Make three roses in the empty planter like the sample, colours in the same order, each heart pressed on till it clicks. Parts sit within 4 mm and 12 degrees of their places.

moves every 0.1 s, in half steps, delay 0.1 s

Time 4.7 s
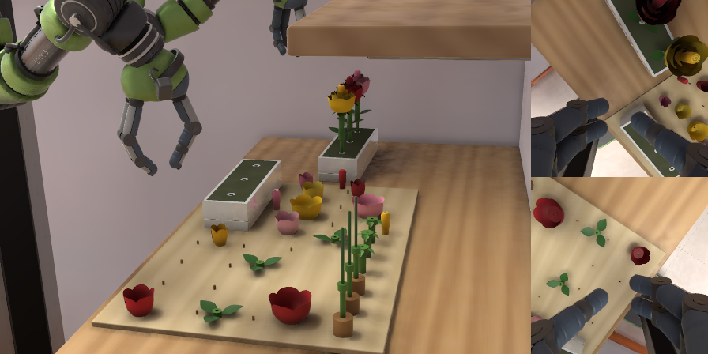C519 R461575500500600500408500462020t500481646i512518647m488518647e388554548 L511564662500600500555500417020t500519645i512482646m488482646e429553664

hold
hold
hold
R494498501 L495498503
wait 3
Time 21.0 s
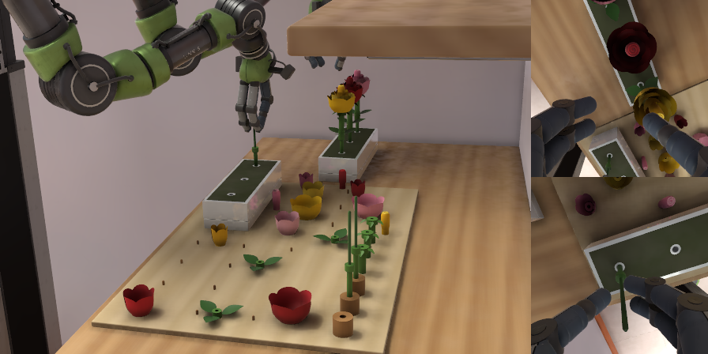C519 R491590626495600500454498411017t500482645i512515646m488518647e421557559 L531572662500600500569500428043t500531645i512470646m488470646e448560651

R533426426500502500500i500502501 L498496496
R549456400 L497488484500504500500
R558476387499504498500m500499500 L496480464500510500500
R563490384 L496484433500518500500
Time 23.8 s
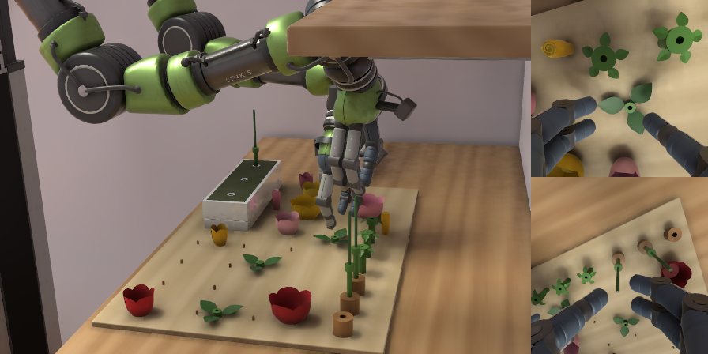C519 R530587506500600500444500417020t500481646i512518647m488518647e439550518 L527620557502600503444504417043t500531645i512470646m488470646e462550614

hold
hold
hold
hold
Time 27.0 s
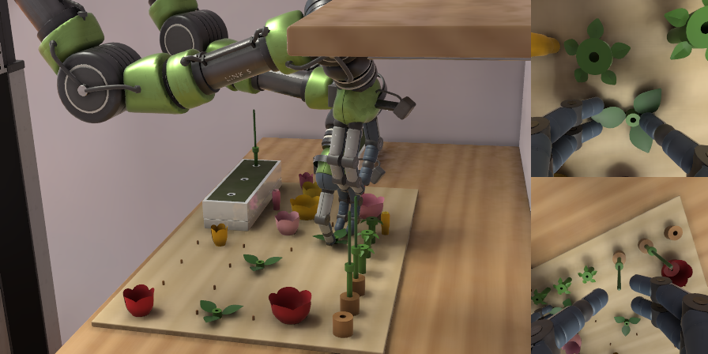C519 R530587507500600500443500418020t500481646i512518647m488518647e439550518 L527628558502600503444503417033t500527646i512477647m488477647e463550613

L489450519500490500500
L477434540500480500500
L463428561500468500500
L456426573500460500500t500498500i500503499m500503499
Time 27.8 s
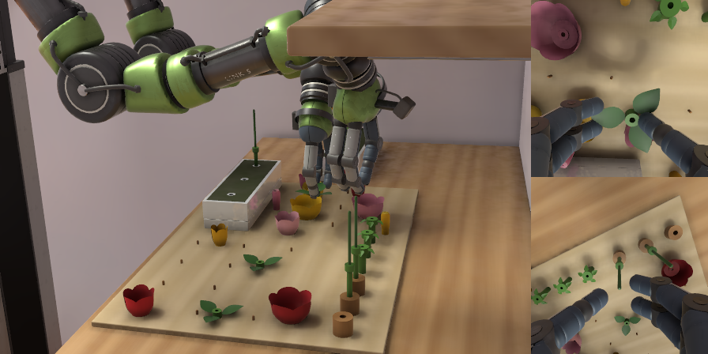C519 R530586507500600500443500418020t500481646i512518647m488518647e439550518 L517608575501600503474503404032t500526646i512477646m488477646e442562628

L460448569503454501500
L459450567502454499500
L459452567500454500500
L459452567500454500500
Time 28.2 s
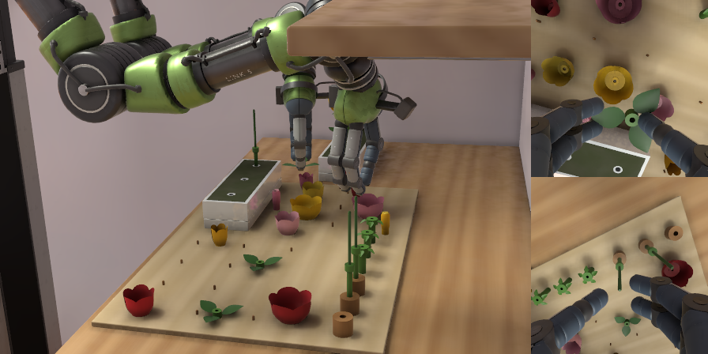C519 R530587507499600500443500418020t500481646i512518647m488518647e440550518 L511600585500600503497503400032t500526646i512477646m488477646e434564633

L458452568501454502500
L458454570501454502500
L457454570500454500500
L458456572502454499500
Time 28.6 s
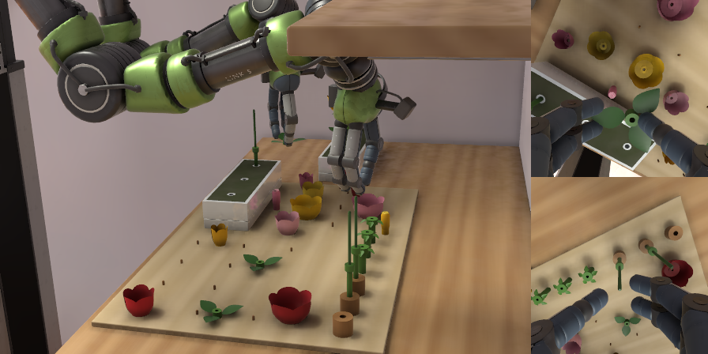C519 R530587507499600500443500418020t500481646i512518647m488518647e440550518 L504592596499600503525503403032t500526646i512477646m488477646e424566638

L455456576502454499500
L450456580503454501500
L448458586501456502500
L446464589501458502500
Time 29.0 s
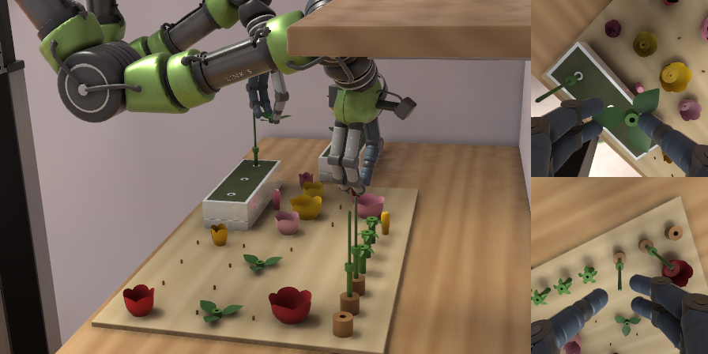C519 R530587507499600500443500418020t500481646i512518647m488518647e440550518 L497585609498600503550503414032t500526646i512477646m488477646e413566641

L450482580500464500500
L459502562502472499500
L475514539502482499500
L487512520
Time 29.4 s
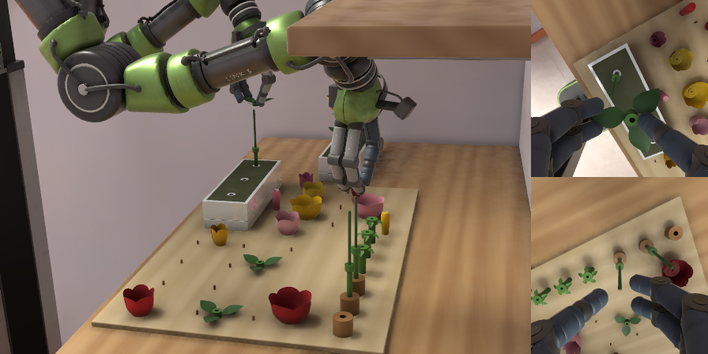C519 R530587507500600500443500418020t500481646i512518647m488518647e440550518 L488581624498600502569503428032t500526646i512477646m488477646e400565641

hold
hold
hold
hold
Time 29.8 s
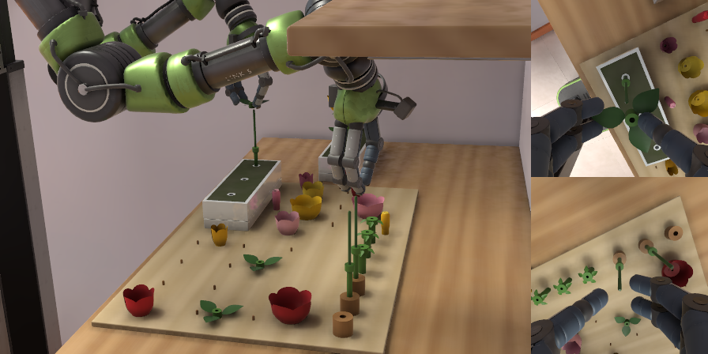C519 R530587507499600500443500418020t500481646i512518647m488518647e440550518 L487582625498600502571503430032t500526646i512477646m488477646e399565641

R496506504499500498500 L499502512
R495518507 L501504520
R495534507 L501506520
R498546505 L502506513502500499500
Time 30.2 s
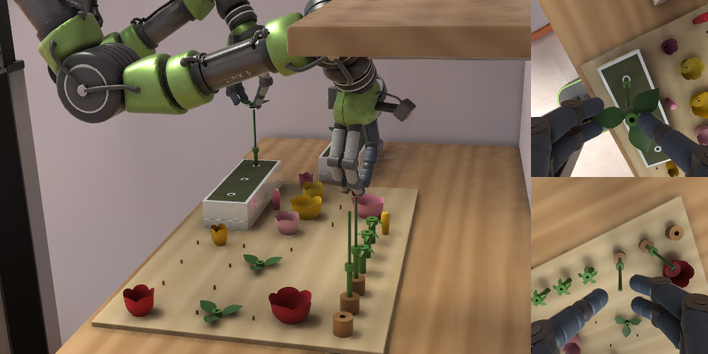C519 R530588508500600500443500418020t500481646i512518647m488518647e439550518 L488583626498600502571503430032t500526646i512477646m488477646e399565641

R499560503 L500508504
R498572501 L498510501
R498576501 L498516501
R496574502 L498524501
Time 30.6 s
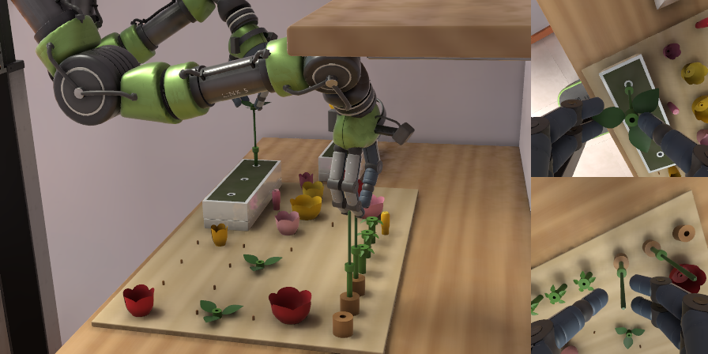C519 R530597508500600500443500418020t500481646i512518647m488518647e438551519 L488584628498600503571504430032t500526646i512477646m488477646e398564641

R498564501 L498536501
R498554501 L497548499
R498538501 L496558500
R497526499 L496564502
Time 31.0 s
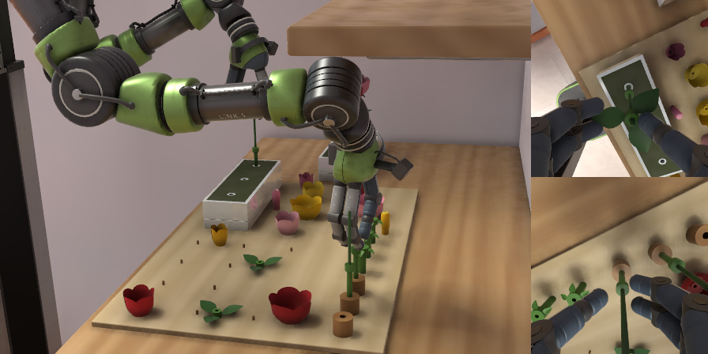C519 R530610508500600500443500418020t500481646i512518647m488518647e437552519 L488591628498600503571504430031t500526646i512477646m488477646e395564641

L498560501
L498552501499500498500
R498500501 L498538501
L498528501
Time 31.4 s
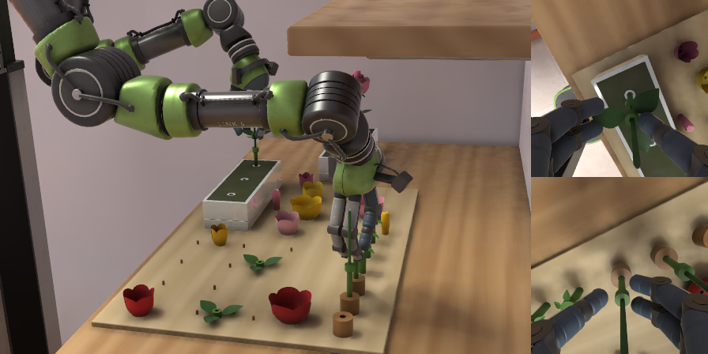C519 R530613508500600500443500418020t500481646i512518647m488518647e437552519 L488600628498600503571504430031t500526646i512477646m488478646e392563641

hold
hold
hold
hold
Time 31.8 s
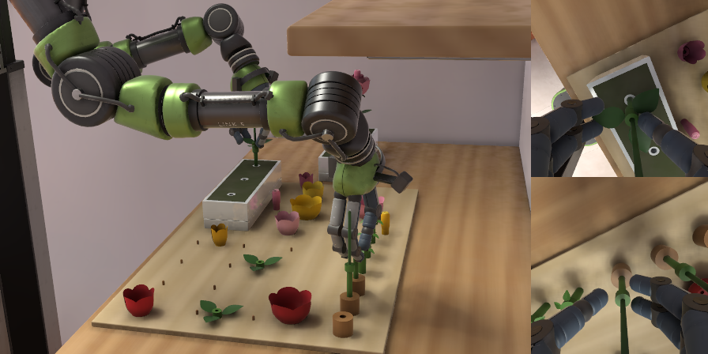C519 R530613508500600500443500418020t500481646i512518647m488518647e437552519 L488604628498600503571503430031t500526646i512477646m488478646e391563641

Rt500505500i500494500m500495500 Lt500499500i500501500m500501500
Lt500501500i500501500m500501500
Rt500506500i500494500m500495500 Lt500502500i500498500m500498500
Rt500506500i500494500m500495500 Lt500503500i500497500m500497500
Rt500506500i500494500m500495500 Lt500504500i500495500m500495500
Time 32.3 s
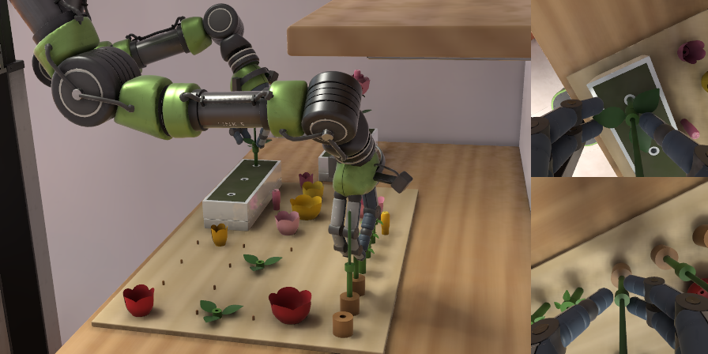C519 R530613508500600500443500418009t500486646i512512647m488513647e437552519 L488604628498600503571503430034t500528646i512476647m488477646e391563641

Rt500501500i500494500m500499500 Li500495500m500495500
Rt500502499i500499499m500498499 Lm500496500
hold
R498488501 L498488501
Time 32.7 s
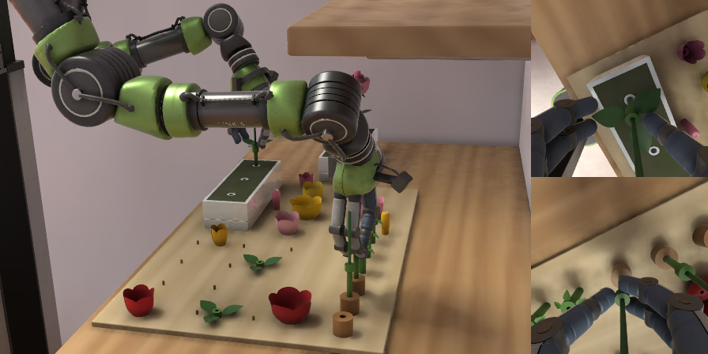C519 R530613508500600500443500418005t500488646i512508647m488512647e437552519 L488604628498600503571503430043t500531646i512471647m488471647e391563641

R498470501 L498470501
R496442504 L498442501
R492416511 L497414499
R484402530500498500500 L501392502
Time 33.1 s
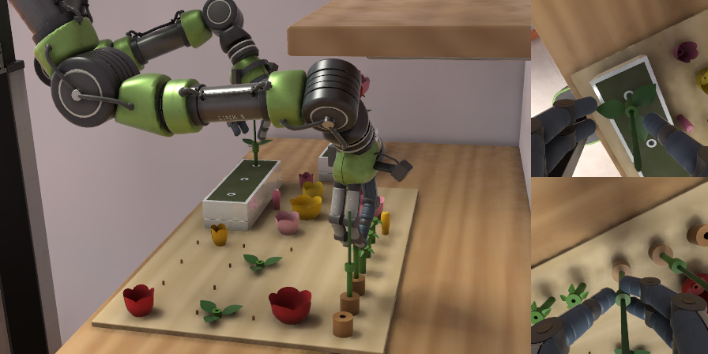C519 R530607508500600500443500418005t500488646i512509646m488512647e437552519 L488598628498600503571503430043t500531646i512471647m488471647e392563641

R471404559 L509378505500498500500
R457420586 L530408516498492501500
R447440606 L560468531497488499500
R444460617 L579528539497484499500
